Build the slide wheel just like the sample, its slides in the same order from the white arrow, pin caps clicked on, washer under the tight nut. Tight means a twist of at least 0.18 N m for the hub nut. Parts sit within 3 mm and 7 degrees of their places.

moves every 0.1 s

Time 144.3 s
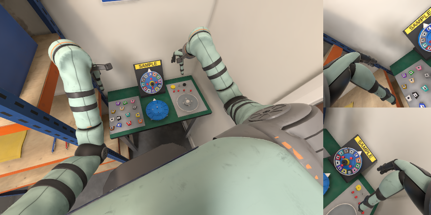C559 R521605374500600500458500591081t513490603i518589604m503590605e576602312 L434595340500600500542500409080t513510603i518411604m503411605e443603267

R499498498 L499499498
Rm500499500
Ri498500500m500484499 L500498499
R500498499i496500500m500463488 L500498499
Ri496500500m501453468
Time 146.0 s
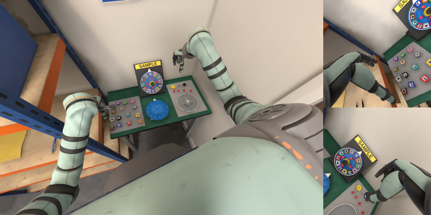C559 R521605374500600500458500591027t513511605i513566605m505537562e576602312 L432624317499600500542501409080t513510603i518411604m503411605e420617239

Rt501516498i501486498m501500498 L496553455e483511437
Rt500502500i500497500m501500500 L496552455e482504438
Rt500502500 L496552455e483497441
Rt500507499i500492499m499500500 L496553455e485492445
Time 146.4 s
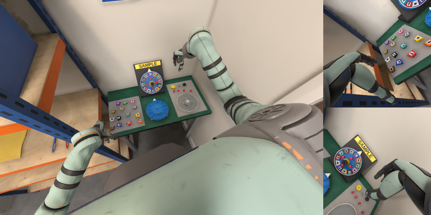C559 R521605374500600500458500591020t513517604i513561605m506537562e576602313 L430648298500600500542500409080t513510603i518411604m503410605e412620212

Rt499500500i499501500m500500501 L496553455e488489450
L496552456e492488456
Rt500496501 L495552456e495488461
L496552456e499489467
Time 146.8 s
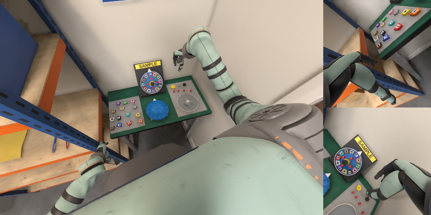C559 R521605374500600500458500591019t513517604i513561605m506536563e576602313 L428672279500600500542500409080t513510603i518411604m503410605e409615192

L496551456e502491472
L496550457e506494477
L497548459e509497482
L497543463e511499487
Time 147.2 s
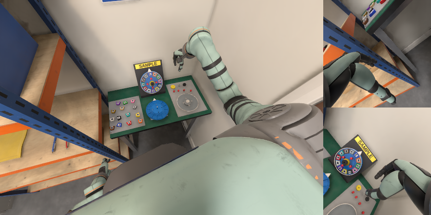C559 R521605374500600500458500591020t513517605i513561605m506536563e576602313 L426695260500600500542500409080t513510603i518411604m503410605e411612181

L497538467e513501491
L498531473e512503494
L499524479e511503496
L499515486e508503498
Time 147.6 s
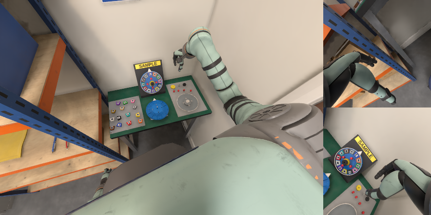C559 R521605374500600500458500591020t513517605i513561605m506536563e576602313 L425708249500600500542500409080t513510603i518411604m503410605e416613178

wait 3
L500499500
hold
hold
R500498499
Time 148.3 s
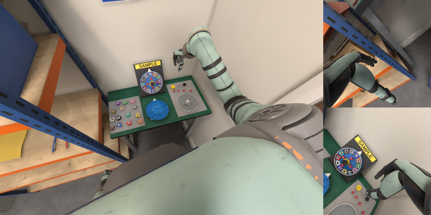C559 R521605374500600500458500591020t513517605i513561605m506536563e576602313 L425709249500600500542500409080t513510603i518411604m503410605e417613178

R500497499
hold
hold
R500499499
B501505503
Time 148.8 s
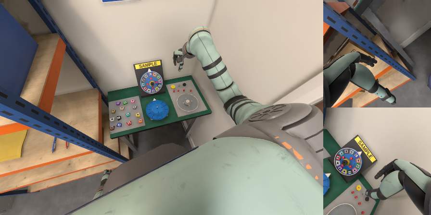C559 R521604374500600500458500591020t513517605i513561605m506536563e576602313 L425709249500600500542500409080t513510603i518411604m503410605e417613178

B504516511
B508530520
B510542528
B512551533
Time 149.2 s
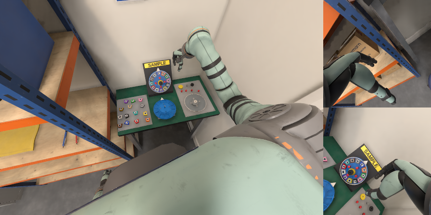C559 R519605374499600500458500591020t513517605i513561605m506536563e568602313 L423708248499600500542500409080t513510603i518411604m503410605e411613176

B513553534
B512550533
B509542528
B507530520
